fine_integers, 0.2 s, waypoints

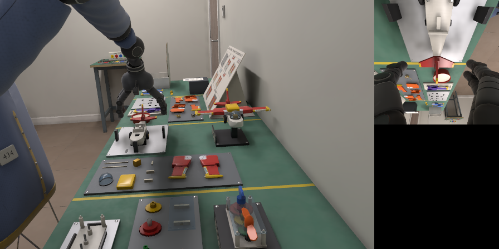R 489 285 81, -5 39 -92, -100 -3 4, 139, tips 0 -82 177, 15 80 178, -15 80 178. Base. Camera 728 -858 398, -6 95 -32, 100 4 -6
48904,28500,8090,-20394,19994,4524,13942,0,-8198,17696,1517,8037,17838,-1517,7952,17820,0,0,0

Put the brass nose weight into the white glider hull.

49357,24862,8607,-19051,20726,2869,12210,0,-7332,17699,1517,6913,17841,-1517,6829,17823,1,-4,-1
